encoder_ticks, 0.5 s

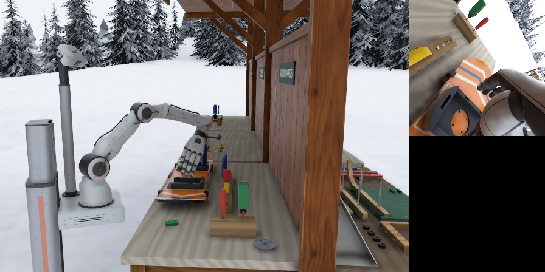R joints -21 41 66 -72 142 71, 578 138 143, -29 11 -95, -37 -93 0, 136, tips 21 -15 175, 29 148 177, 5 148 178, -18 149 173, -40 145 147. Torso joints 451. Base. Camera 46 -1780 677, 30 94 -17, 95 -30 0
1808,2515,2801,1225,3661,2853,136,21,-15,175,29,148,177,5,148,178,-18,149,173,-40,145,147,451,0,0,2048

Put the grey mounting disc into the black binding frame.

1808,2515,2801,1225,3662,2852,97,21,-16,175,23,148,176,8,62,107,-15,56,97,-29,52,93,451,0,0,2048
